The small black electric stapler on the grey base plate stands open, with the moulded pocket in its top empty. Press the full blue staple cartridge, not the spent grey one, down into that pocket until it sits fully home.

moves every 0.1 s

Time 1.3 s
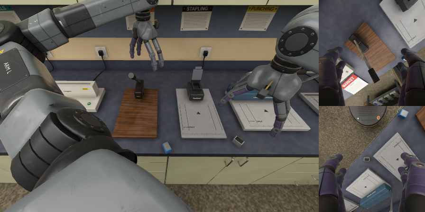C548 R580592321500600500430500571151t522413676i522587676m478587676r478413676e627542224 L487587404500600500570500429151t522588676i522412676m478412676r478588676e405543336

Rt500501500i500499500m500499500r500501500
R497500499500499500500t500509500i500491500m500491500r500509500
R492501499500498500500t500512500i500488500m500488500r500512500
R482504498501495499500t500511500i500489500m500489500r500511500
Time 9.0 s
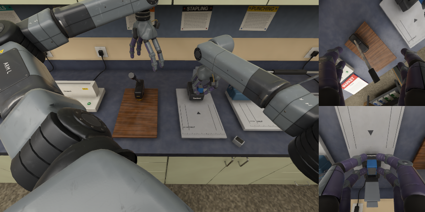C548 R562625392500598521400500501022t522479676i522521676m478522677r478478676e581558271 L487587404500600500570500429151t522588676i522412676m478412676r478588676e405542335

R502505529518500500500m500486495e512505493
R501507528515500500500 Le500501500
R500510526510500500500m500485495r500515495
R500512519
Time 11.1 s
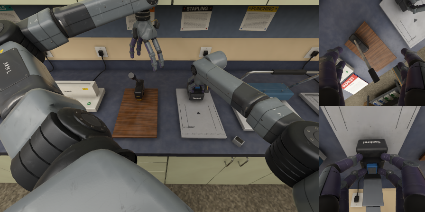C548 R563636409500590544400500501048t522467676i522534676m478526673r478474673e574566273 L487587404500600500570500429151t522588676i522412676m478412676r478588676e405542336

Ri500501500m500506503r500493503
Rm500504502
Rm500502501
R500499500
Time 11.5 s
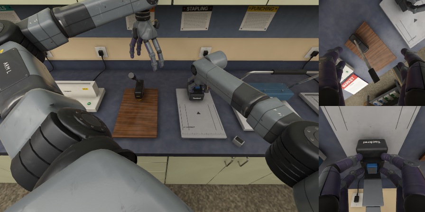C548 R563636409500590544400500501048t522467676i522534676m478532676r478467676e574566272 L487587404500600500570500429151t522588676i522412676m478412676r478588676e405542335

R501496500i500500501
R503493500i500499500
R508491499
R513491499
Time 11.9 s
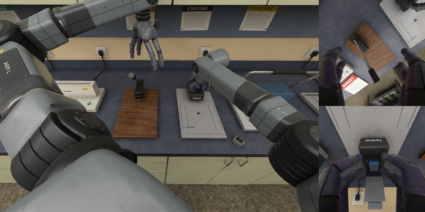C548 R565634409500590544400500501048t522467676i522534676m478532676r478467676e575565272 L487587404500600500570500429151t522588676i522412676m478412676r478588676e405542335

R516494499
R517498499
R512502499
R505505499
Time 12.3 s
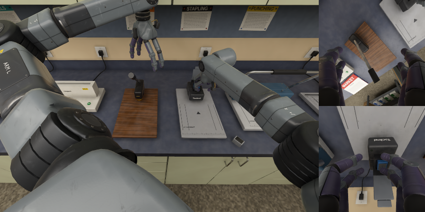C548 R571633409500590544400500501047t522466676i522533676m478532676r478467676e577565272 L487587404500600500570500429151t522588676i522412676m478412676r478588676e405542336

R501506500
R500505500
R500505499
Rm500501501
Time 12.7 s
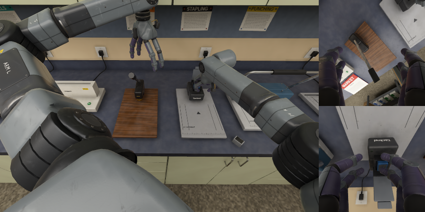C548 R571634409500590544400500501047t522466676i522533676m478532675r478467676e578566272 L487587404500600500570500429151t522588676i522412676m478412676r478588676e405542336

Rm500502501
hold
Rm500502502
R500500499m500502502e499495501
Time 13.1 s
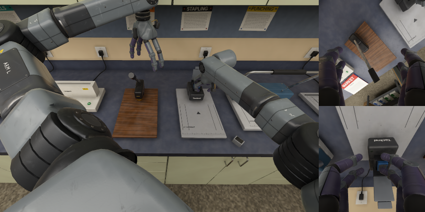C548 R571634409500590544400499501047t522466676i522533676m478532675r478467676e578566272 L487587404500600500570500429151t522588676i522412676m478412676r478588676e405542336

R499495498
R497486493m500503501
R495477486m500500499
R493476476
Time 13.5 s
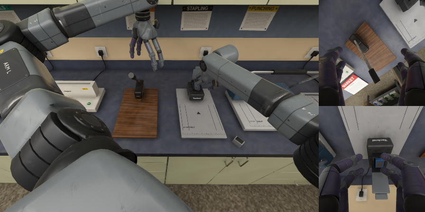C548 R570627404501590544400500501047t522467676i522533676m478534676r478467676e584562269 L487587404500600500570500429151t522588676i522412676m478412676r478588676e405542335

R491480468
R492486466
R493491468e530489480
R495495473
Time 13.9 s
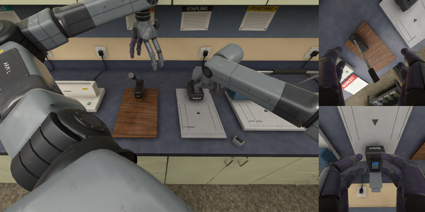C548 R566621391501590545400501501047t522467676i522533676m478533676r478467676e600557260 L487586404500600500570500429151t522588676i522412676m478412676r478588676e405542336

R497496478 L500500500
R498497484
R499498490
hold
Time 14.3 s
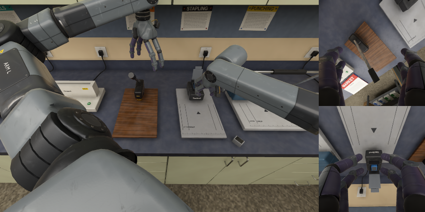C548 R565620384501590544400500501047t522467676i522533676m478533676r478467676e606555255 L487586404500600500570500429151t522588676i522412676m478412676r478588676e405542336

R500500499
hold
hold
hold
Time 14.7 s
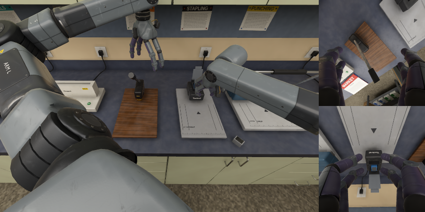C548 R565621384500590544400500501047t522467676i522533676m478533676r478467676e606555255 L487586404500600500570500429151t522588676i522412676m478412676r478588676e405542336

hold
hold
hold
hold
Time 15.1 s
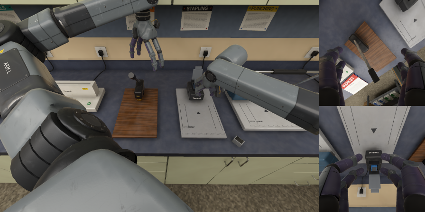C548 R565620384500590544400500501047t522467676i522533676m478533676r478467676e606555255 L487586404500600500570500429151t522588676i522412676m478412676r478588676e405542336

hold
hold
hold
hold
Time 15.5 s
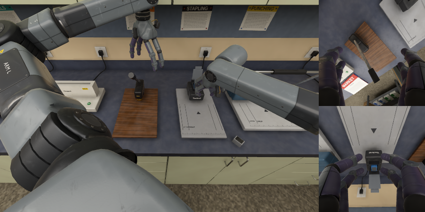C548 R565621384500590544400500501047t522467676i522533676m478533676r478467676e606555255 L487586404500600500570500429151t522588676i522412676m478412676r478588676e405542336

done
